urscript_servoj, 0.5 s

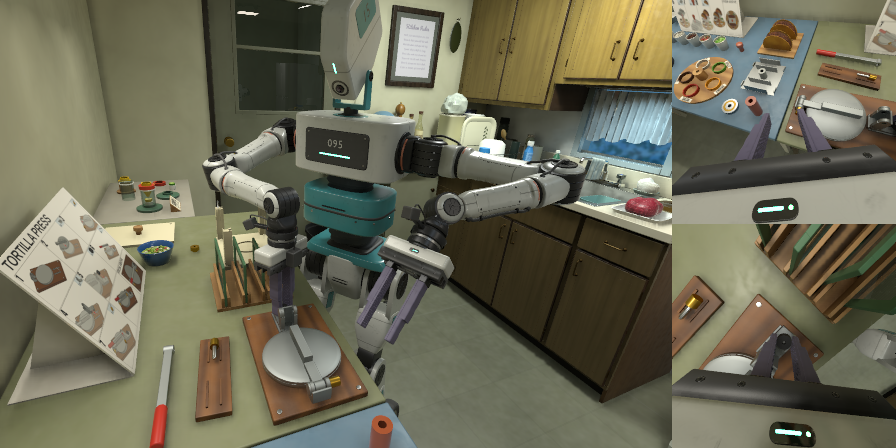R joints 77 1 -85 77 -104 91 166, 450 60 893, 0 1 -100, -100 2 0, 26. L joints 93 84 -103 126 -126 45 46, 515 328 993, 70 -14 -70, -19 -98 1, 50. Torso joints 393. Base. Camera 1016 520 1398, -80 -47 -37, -52 85 5
servoj([1.3401, 0.0187, -1.4845, 1.3381, -1.8128, 1.5875, 2.9007]) # right
rq_move(203) # right
servoj([1.6294, 1.4732, -1.7919, 2.1977, -2.1964, 0.7875, 0.7953]) # left
rq_move(156) # left
set_torso([0.393])
set_base([0.000, 0.000, 0.0000])

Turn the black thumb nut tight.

servoj([1.3398, 0.0182, -1.4840, 1.3391, -1.8139, 1.5885, 2.9027]) # right
rq_move(173) # right
set_base([0.000, 0.000, 0.0002])
